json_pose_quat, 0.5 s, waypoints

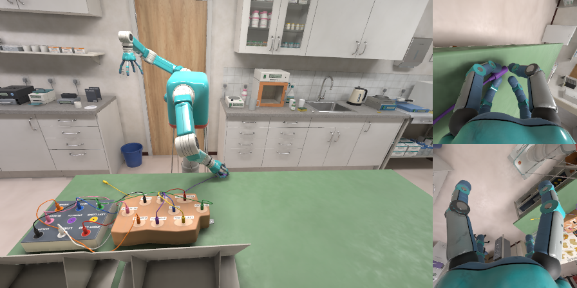R 398 -125 1394, -1 0 -100, 0 100 0, 126, tips 0 -73 123, 72 0 123, 0 72 123, -72 0 123. L -235 323 870, -73 -14 -66, -33 -78 53, 20, tips 0 17 124, 17 0 123, 0 -16 123, -17 0 123. Base. Camera -63 1352 1625, -9 -88 -47, -100 8 5
{"right": {"position": [0.398, -0.125, 1.394], "rotation": [0.003, 0.001, -1.000, 0.000], "gripper": 0.126, "thumb": [0.000, -0.073, 0.123], "index": [0.072, 0.000, 0.123], "middle": [0.000, 0.072, 0.123], "ring": [-0.072, 0.000, 0.123]}, "left": {"position": [-0.235, 0.323, 0.870], "rotation": [0.194, 0.872, -0.268, -0.362], "gripper": 0.020, "thumb": [0.000, 0.017, 0.124], "index": [0.017, 0.000, 0.123], "middle": [0.000, -0.016, 0.123], "ring": [-0.017, 0.000, 0.123]}, "base": [0.000, 0.000, 0.000]}

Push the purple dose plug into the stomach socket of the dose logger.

{"left": {"position": [-0.233, 0.324, 0.866], "rotation": [0.190, 0.872, -0.272, -0.361], "gripper": 0.010, "thumb": [0.000, 0.006, 0.124], "index": [0.018, 0.000, 0.123], "middle": [0.000, -0.017, 0.123], "ring": [-0.007, 0.000, 0.123]}, "base": [0.000, 0.000, 0.001]}
